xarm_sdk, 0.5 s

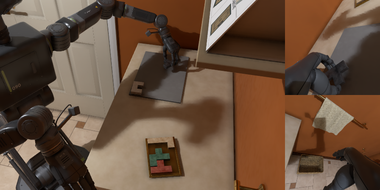R 597 -138 258, 0 0 -100, 100 0 0, 96, tips 15 -12 123, 21 106 124, 4 106 125, -13 107 122, -28 104 102. L 291 714 61, 2 0 -100, -98 17 -2, 49, tips 15 -14 124, 24 -78 126, 6 -78 125, -10 -42 57, -22 -41 51. Base. Camera 984 -307 970, -48 54 -69, 75 66 0
right.set_servo_cartesian([596.6, -138.0, 258.3, -179.9, 0.1, 90.0])
right.set_gripper_position(850)
right.move_thumb(14.9, -12.0, 123.1)
right.move_index(21.1, 105.6, 124.2)
right.move_middle(3.9, 106.3, 125.3)
right.move_ring(-12.5, 106.7, 121.6)
right.move_little(-28.2, 104.3, 102.2)
left.set_servo_cartesian([291.3, 714.4, 60.6, -178.7, 0.1, -100.0])
left.set_gripper_position(434)
left.move_thumb(14.9, -14.2, 124.4)
left.move_index(24.0, -78.1, 125.5)
left.move_middle(6.1, -78.2, 125.5)
left.move_ring(-9.8, -41.6, 57.0)
left.move_little(-21.7, -40.8, 51.2)
base.move(0.0, 0.0, 0.0)

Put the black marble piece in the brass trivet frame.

right.set_servo_cartesian([597.5, -137.9, 257.8, -179.9, 0.1, 90.0])
left.set_servo_cartesian([386.5, 592.3, 62.3, -178.8, 0.0, -86.2])
left.set_gripper_position(302)
left.move_thumb(17.1, -45.6, 116.6)
left.move_index(22.7, -62.3, 122.6)
left.move_middle(5.5, -61.4, 120.6)
left.move_ring(-9.9, -41.6, 57.0)
left.move_little(-21.2, -40.6, 51.2)
base.move(0.0, 0.1, 0.0)
